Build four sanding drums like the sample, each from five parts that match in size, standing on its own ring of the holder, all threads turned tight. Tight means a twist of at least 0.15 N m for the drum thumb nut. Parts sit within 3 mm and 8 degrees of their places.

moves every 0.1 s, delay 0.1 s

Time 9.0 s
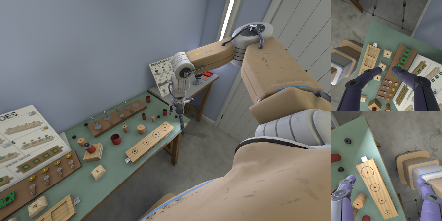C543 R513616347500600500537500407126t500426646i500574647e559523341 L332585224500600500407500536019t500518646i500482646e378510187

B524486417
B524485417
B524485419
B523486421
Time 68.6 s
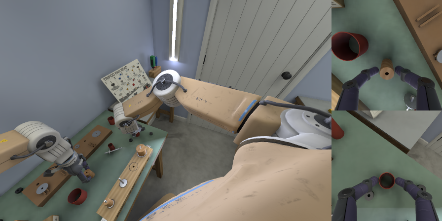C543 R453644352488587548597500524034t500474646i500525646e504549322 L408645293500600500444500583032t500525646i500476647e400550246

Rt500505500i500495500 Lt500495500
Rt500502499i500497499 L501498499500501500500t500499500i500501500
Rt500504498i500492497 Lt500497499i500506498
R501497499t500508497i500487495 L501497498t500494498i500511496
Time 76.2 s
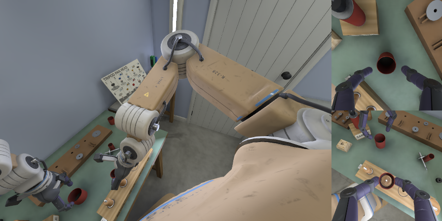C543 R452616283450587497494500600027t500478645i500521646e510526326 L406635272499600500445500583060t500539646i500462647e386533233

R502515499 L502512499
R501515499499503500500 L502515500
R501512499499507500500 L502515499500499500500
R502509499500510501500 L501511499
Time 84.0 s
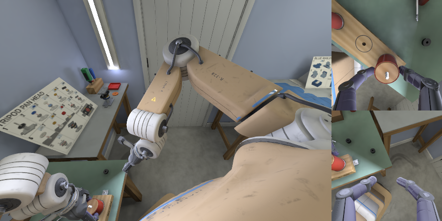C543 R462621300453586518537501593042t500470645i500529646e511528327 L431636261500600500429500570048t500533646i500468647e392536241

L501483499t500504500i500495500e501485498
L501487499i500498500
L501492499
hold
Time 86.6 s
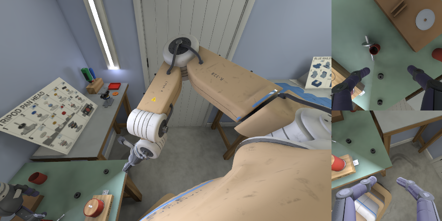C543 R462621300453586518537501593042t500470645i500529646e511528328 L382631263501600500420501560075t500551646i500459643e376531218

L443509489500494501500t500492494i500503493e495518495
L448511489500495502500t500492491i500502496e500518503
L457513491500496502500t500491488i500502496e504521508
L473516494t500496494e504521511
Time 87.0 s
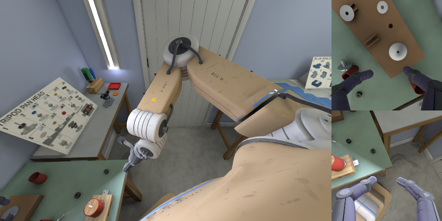C543 R462621300453586518537501593042t500470645i500529646e512528328 L357636259501600500416501554057t500540641i500467633e375539215

L489516497500498501500t500498496e505518509
L498509500t500499498
L502502500t500497496
Lt500498500i500503499
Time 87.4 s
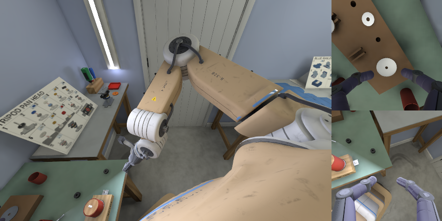C543 R462621300453586518537501593042t500470645i500529646e512528327 L348642257501600499414501551050t500535634i500468631e376545217

Lt500497502i500506499
Lt500499499i500499500
Lt500499497i500498501
hold
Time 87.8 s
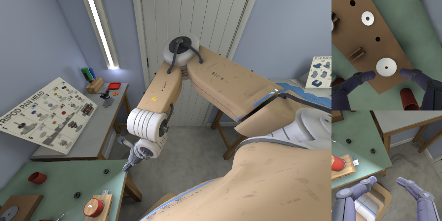C543 R462621300453586518537501593042t500470645i500529646e512528328 L348642257500600500414500551044t500532634i500472630e376545217

L503498500
Li500499500
hold
hold
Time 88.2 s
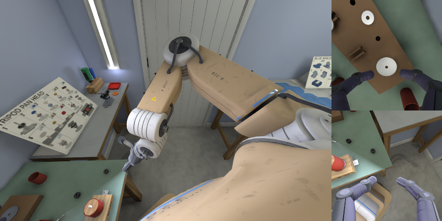C543 R462621300453586518537501593042t500470645i500529646e512528327 L349642258500600500414500551047t500532630i500468631e376545217

L503506500
L503513500501501501500
L503513500
L503509500
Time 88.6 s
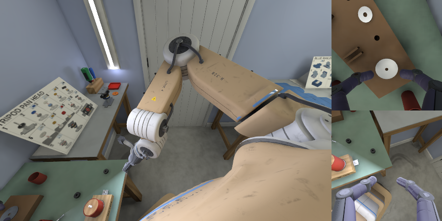C543 R462621300453586518537501593042t500470645i500529646e512528327 L349645258500600500414500552047t500532630i500468631e376547218

L502506499
L502503499
L502501500
hold
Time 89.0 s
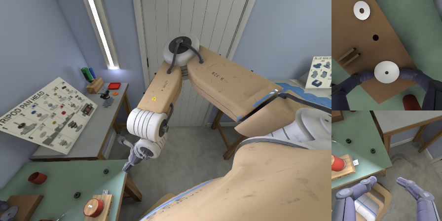C543 R462621300453586518537501593042t500470645i500529646e512528328 L349649258500600500415499552047t500532630i500468630e376549218

Lt500501501
L502499499
hold
hold
Lt500496500i500505501
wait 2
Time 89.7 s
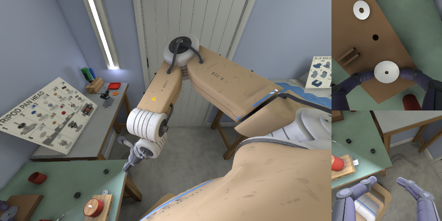C543 R462621300453586518537501593042t500470645i500529646e511528328 L349649258499600501415499552047t500532630i500469630e376549218

Lt500494500i500505501
Lt500499499i500501500
Lt500497499i500504499
L502498499t500497498i500506498
L502490499
L504479499t500496498
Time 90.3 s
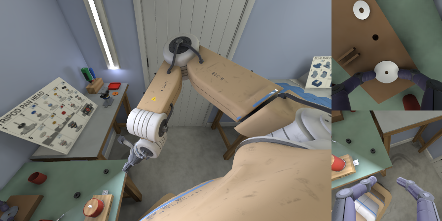C543 R462621300453586518537501593042t500470645i500529646e511528327 L349649258500600501415499552039t500528630i500472630e376549218

L508470500t500495498i500507498
L515468500500501500500
L528471502500503499500t500494498i500509497
L539477502499504499500
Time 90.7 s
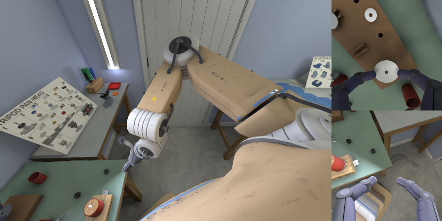C543 R462621300453586518537501593042t500470645i500529646e512528327 L352638258499600501415499553039t500528630i500472631e374542214

L549485503499505500500
L555492504499506500500
L559495505500507499500
L558495505500507499500
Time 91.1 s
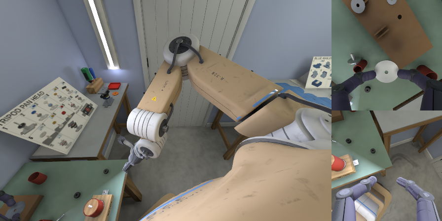C543 R462621300453586518537501593042t500470645i500529646e512528328 L372632260498600501419498559039t500528630i500472631e373537211

L558496504499506499500e508499520
L559496505499506499500e510498525
L557495505500507499500e515500528
L558495505500507499500e518501531
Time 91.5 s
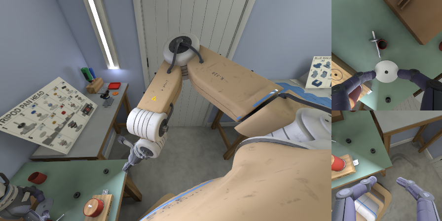C543 R462621300453586518537501593042t500470645i500529646e511528328 L396630262499600501425499567039t500528630i500472631e376537219

L559496505499507499500e523494536
L557495505500506499500e529491537
L552495504500506500500e526495532
L545496503500505499500e524499526
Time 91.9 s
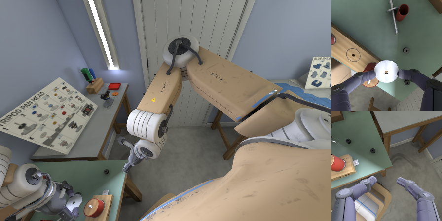C543 R462622300453586518537501593042t500470645i500529646e511528327 L418630264499600501432499573039t500528630i500472631e386535233

L532497503500503499500
L521498501500502499500
L512498500
hold
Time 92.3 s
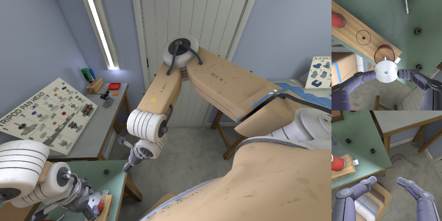C543 R462622300453586518537501593042t500470645i500529646e511529327 L435629265500600501437499577039t500528630i500472631e394535242

hold
hold
hold
hold
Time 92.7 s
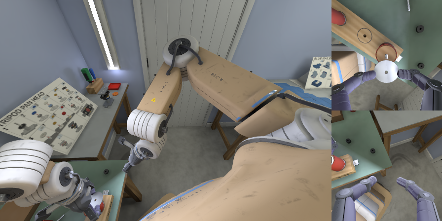C543 R462622300453586518537501593042t500470645i500529646e511529327 L436629266500600501437500578039t500528630i500472631e395535243

L499499498
hold
hold
hold
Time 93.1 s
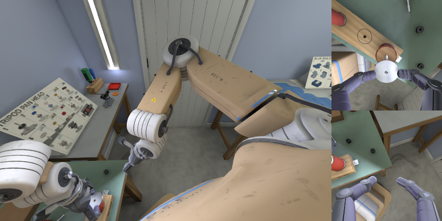C543 R462622300453586518537501593042t500470645i500529646e511529327 L436629265500600501437500577039t500528630i500472631e395535242

L496500496499501501500
L492500493
L492500492499500500500
L492500493499500500500
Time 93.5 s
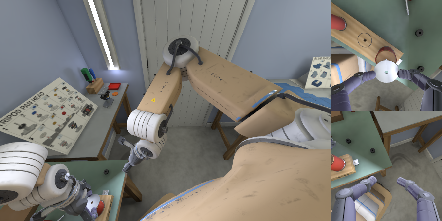C543 R462622300453586518537501593042t500470645i500529646e511529327 L434629264500600500437500578039t500528630i500472631e393535241

L493501493499500500500
L494501494499500500500
L498502497
L502503500
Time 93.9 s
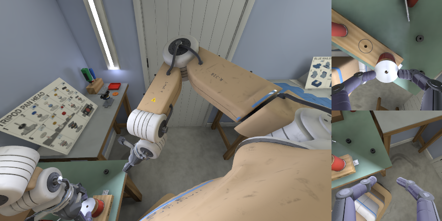C543 R462622300453586518537501593042t500470645i500529646e511529328 L431630261500600498437501578039t500528630i500472631e391536239

L504503501
L503503501
L502503500
L501503499i500510496
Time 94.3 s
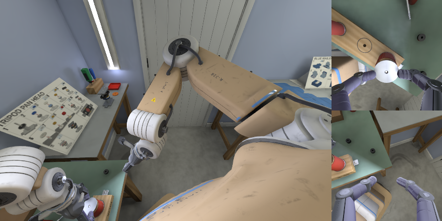C543 R462622300453586518537501593042t500470645i500529646e511529327 L431632262500600498437501578039t500528630i500472631e391537240

hold
hold
hold
L500501499
L500504499
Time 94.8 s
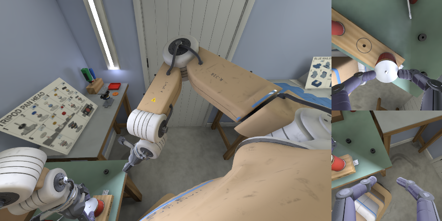C543 R462622300453586518537501593042t500470645i500529646e511529327 L431633262500600498437501578039t500528630i500472631e392538240

L501505499
L501504499
hold
hold
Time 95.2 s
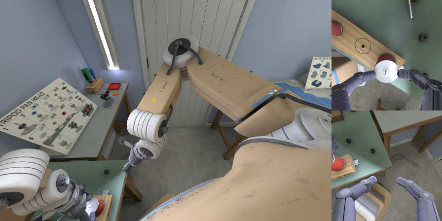C543 R462622300453586518537501593042t500470645i500529646e511529327 L431635262500600498437501578039t500528630i500472630e392540240

Lt500496499i500508497
Lt500499500i500503499
L501499499t500501500i500499500
L501497499t500503500i500497500
L500489499t500504500i500495500
L497480498t500504500i500496500
L484479493
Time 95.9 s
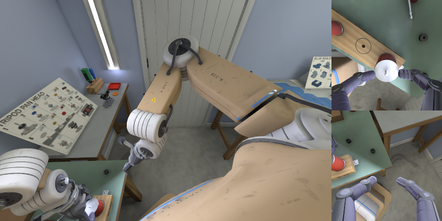C543 R462622300453586518537501593042t500470645i500529646e511529327 L431633262500600498437501578043t500530630i500470630e391538240

L469482487
L456492483
L449502481e471497458
L446506480
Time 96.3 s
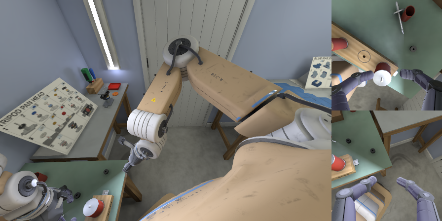C543 R462622300453586518537501593042t500470645i500529646e511529328 L419627257500600498437501578048t500533630i500468630e382533229

L447506480
L447506480501500501500
L448505481
L448505481
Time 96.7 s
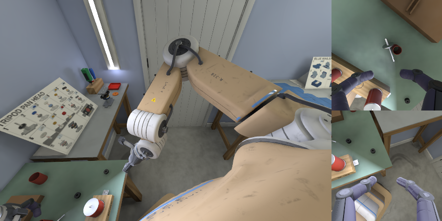C543 R462622300453586518537501593042t500470645i500529646e511529328 L395630249500600499437501578048t500533630i500468630e373534209

L448506480
L449506481
L448505481e498501483
L447505481e498503487
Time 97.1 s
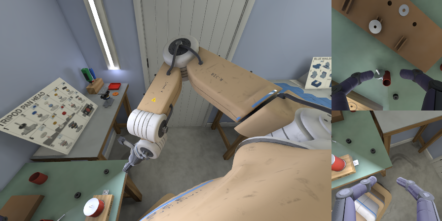C543 R462622300453586518537501593042t500470645i500529646e512529328 L372634241501600499437501578048t500533630i500468630e370537195

L448505481e498509492
L455508483
L462511486
L477513492
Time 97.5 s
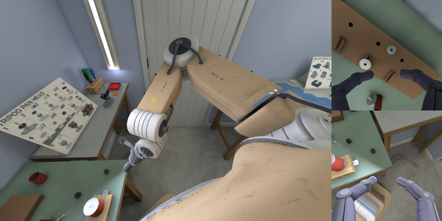C543 R462621300453586518537501593042t500470645i500529646e512528328 L349637233501600499437501578048t500533630i500468630e369539191

L490514496
L499508499
hold
L502498500
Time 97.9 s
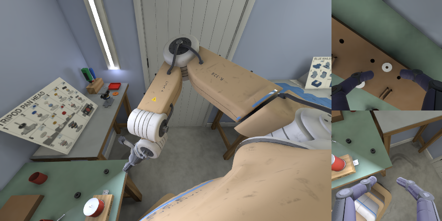C543 R462621300453586518537501593042t500470645i500529646e512528328 L342642231500600499438501578048t500533630i500468630e369543194

hold
Lt500495500i500506500
Lt500489500i500511500
Li500511500
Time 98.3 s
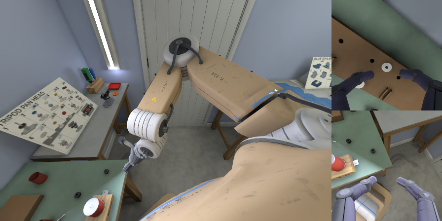C543 R462621300453586518537501593042t500470645i500529646e512528328 L342642231500600499437500578043t500530630i500470630e369543193

Lt500495500i500505500
Lt500498500i500503500
hold
Lt500498500
Lt500501499i500503499
Lt500499500i500501500
Lt500499499i500503499
L502500500t500499500i500499500
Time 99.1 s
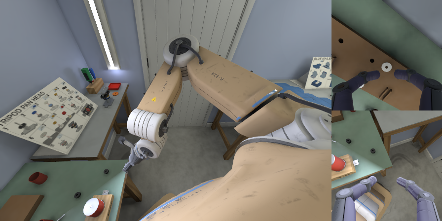C543 R462621300453586518537501593042t500470645i500529646e512528328 L342642231500600499438500578025t500522630i500480630e369543193

L503506500501500500500
L503513501501499500500i500499501
L502513501
L502510500
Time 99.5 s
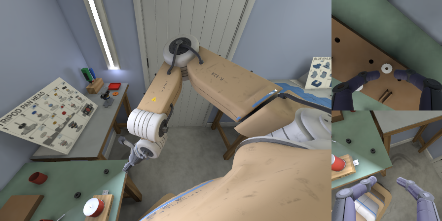C543 R462621300453586518537501593042t500470645i500529646e512528328 L342646231500600500437500578024t500521630i500480630e369545194

L502505500
L502503500
hold
hold
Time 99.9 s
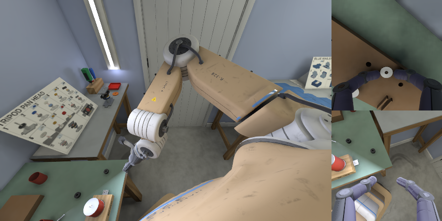C543 R462621300453586518537501593042t500470645i500529646e512528328 L342650231500600500437500577024t500521630i500480630e370547195

hold
Rt500501500i500498500 Lt500495501i500504501
Rt500504500i500493499
Rt500500501i500498500 Li500505500
Rt500504500i500494499 L502500499t500497500i500505500
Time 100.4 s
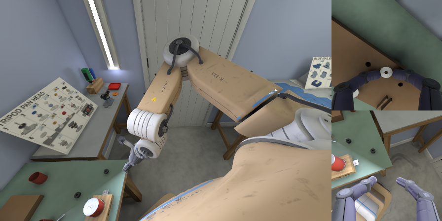C543 R462621300453586518537501593039t500471645i500527646e512528328 L342649231500600500437500577019t500518630i500482630e369547195

Rt500501500i500499500 Lt500501499i500502499
Rt500505499i500494499 Lt500499498i500505497
R501498505t500500501i500502501 L502495499
R500498514t500500501 L502485500t500497499i500505499
R499497526 L509476504i500505499
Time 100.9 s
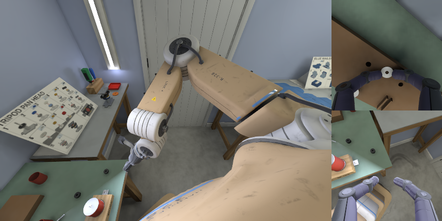C543 R462621301453586518537501593030t500475645i500522646e513528329 L342649231500600500437500578017t500518629i500484629e370547195

R498496538500499500500 L519471510500501500500t500496498
R497495548 L530474517500502500500t500495498i500507497
R496494553500499500500 L540482524500503500500t500494497i500508496
R495494555 L547488529500503499500t500494498
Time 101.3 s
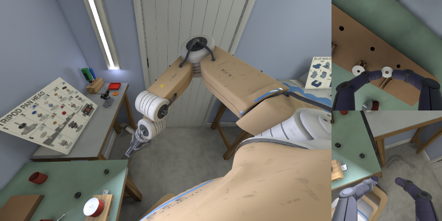C543 R461620314453586518536500593034t500474646i500525647e527530337 L347640235499600501438499578017t500517630i500484631e369541192

R494494556500499500500 L549489531500503499500e503492525
R495494551 L548489529499503499500e504493529
R495494547501499501500 L550488530499503499500e506496532
R497495537e503500501 L550489530500503500500e510497535
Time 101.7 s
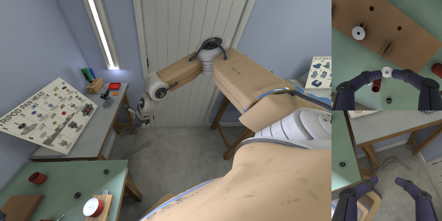C543 R458618341454587517535500594035t500474646i500525647e537530340 L369634248499600501442499581016t500517630i500484631e370538201

R499496526 L549489530500503500500e512496538
R499497515 L549488531500503499500e516495541
R500499506500500500500 L549489530500504499500
L546489528
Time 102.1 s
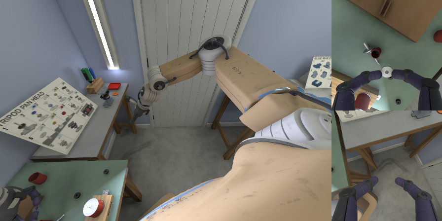C543 R456617353453586517534500594035t500474646i500525647e539530340 L391630262499600500445499584016t500517630i500484631e375536216

L542491524500502499500e523490535
R501498498 L533492519500502500500e522488529
L523494514500502500500
L514496508
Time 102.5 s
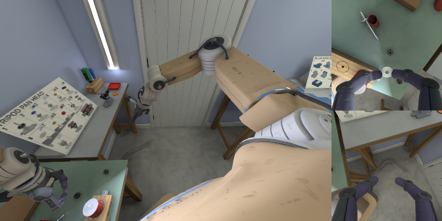C543 R456617353453587517534500594035t500474646i500525647e538530340 L408626273499600500449499586016t500517631i500484631e385532231

hold
hold
hold
hold
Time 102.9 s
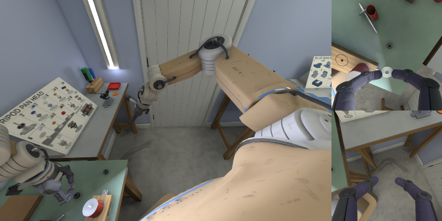C543 R456617353453587517534500594035t500474646i500525647e538530340 L412625275500600500449500586016t500517631i500484631e387531234

hold
hold
B500499504
B499498512
B498496520
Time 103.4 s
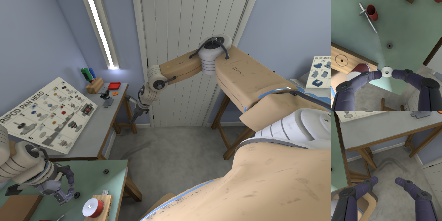C543 R456617353453587517534500594035t500474646i500525647e538530340 L412625275500600500450500586016t500517631i500484631e387531233

B498495528
B497494536
B496492544
B496490552
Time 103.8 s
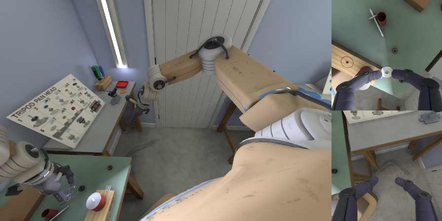C543 R456617353453587517534500594035t500474646i500525647e538530340 L412625275500600500450500586016t500517631i500484631e387531233

B495489557
B495489564
B495488568
B494487572
